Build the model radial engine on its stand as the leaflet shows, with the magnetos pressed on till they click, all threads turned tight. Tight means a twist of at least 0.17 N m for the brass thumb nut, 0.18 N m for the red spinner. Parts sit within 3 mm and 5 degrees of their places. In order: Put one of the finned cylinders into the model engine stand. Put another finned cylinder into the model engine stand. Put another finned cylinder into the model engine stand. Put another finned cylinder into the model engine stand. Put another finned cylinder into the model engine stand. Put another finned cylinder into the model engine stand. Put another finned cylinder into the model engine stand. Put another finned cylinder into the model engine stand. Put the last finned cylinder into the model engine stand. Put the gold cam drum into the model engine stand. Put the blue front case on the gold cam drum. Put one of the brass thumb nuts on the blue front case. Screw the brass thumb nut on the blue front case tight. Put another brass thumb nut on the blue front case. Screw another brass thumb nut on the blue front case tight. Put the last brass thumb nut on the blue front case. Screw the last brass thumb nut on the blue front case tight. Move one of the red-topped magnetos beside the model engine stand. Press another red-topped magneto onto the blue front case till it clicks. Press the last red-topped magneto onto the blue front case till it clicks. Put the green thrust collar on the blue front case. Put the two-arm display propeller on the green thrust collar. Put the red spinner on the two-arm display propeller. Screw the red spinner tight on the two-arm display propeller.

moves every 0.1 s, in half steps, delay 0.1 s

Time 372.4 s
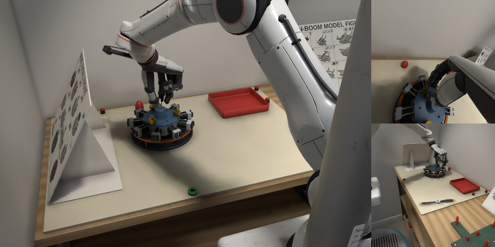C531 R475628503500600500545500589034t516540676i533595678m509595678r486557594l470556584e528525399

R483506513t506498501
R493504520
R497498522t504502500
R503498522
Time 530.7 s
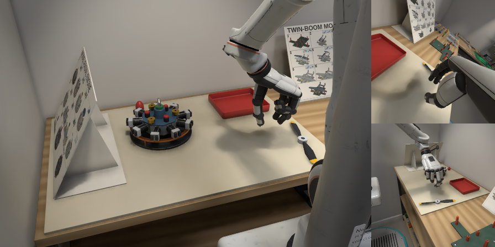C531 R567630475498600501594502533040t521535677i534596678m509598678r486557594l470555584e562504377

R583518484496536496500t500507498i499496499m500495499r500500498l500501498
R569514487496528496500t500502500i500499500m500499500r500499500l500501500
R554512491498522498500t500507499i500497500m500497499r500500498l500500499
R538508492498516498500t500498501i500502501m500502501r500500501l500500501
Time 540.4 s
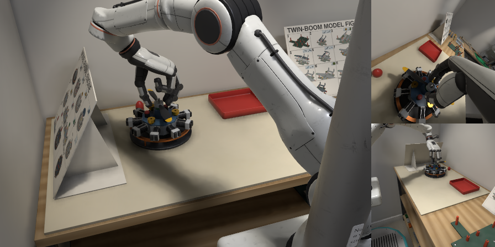C531 R476620491500600497592501539040t522536676i534597678m509597678r486558587l470556579e520534403

R498438506500496500500r500500503l500500502
R491434518502488500500r500500503l500500503
R478458545508476504500r500500503
R465490570512462507500l501500503
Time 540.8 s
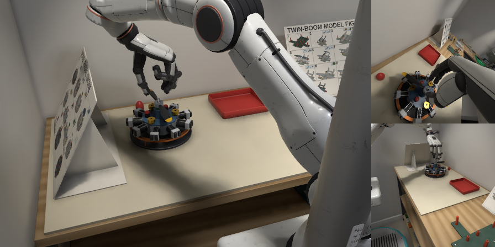C531 R475608493499600498590501543040t522536677i534597678m509597678r486558591l469555582e521533402

R458516586512454507500r500499502
R456528588512454509500
R458534584513456513500
R462534580513458513500
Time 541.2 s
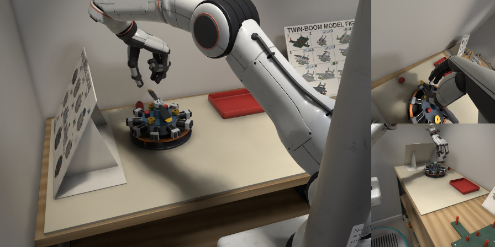C531 R465610510495600503573501569040t522536677i534597678m509597678r486557594l470555585e519538406

R467538569511464513500
R473542555509472512500
R482542539508478508500
R491540524506486506500
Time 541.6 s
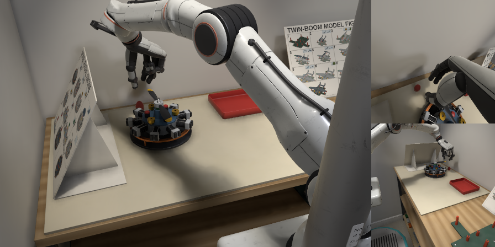C531 R457619525486599507551501586040t522536677i534597678m509597678r486557594l470555585e520543411

R495534512
R500526504
R502514500502500502500
hold
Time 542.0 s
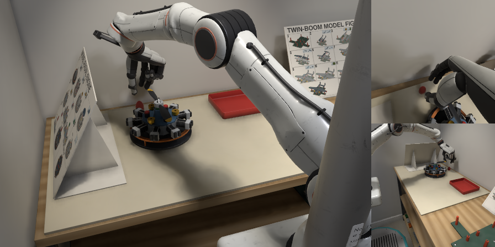C531 R455627529484598507545501589040t522536677i534597678m509597678r486557594l470555585e520546413

hold
hold
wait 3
R504496498
hold
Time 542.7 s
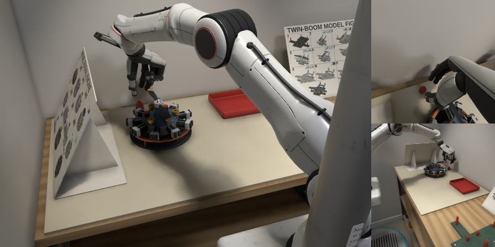C531 R455627529483598508545501589040t522536677i534597678m509597678r486557594l470555585e521546413

hold
hold
R500508504500494500500
R496520510500486500500
R493532514500482500500
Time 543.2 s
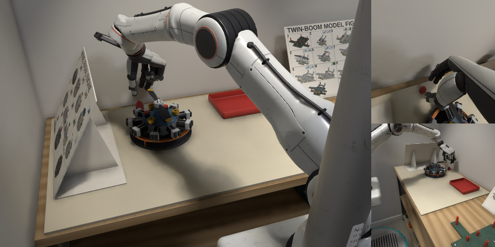C531 R455628529483598508544500590040t522536677i534597678m509597678r486557594l470555585e521546413

R493536516500480502500
R495544514500484502500
R500544508502490502500
R500542502
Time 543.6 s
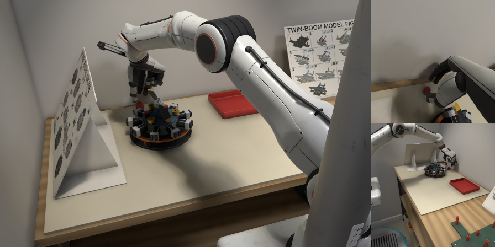C531 R453636533482598504531501595040t522536677i534597678m509597678r486557594l470555585e521550416

R502534500
R502526500
R504518498500500500500
R502508498
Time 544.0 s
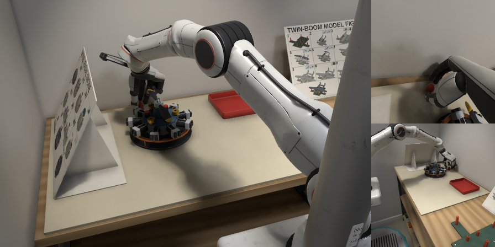C531 R453645533482598505529501596040t522536677i534597678m509597678r486557594l470555585e520553418

R502500498
hold
hold
Rt499503500i500498500m500498500
Rt499505500i500496500m500495500
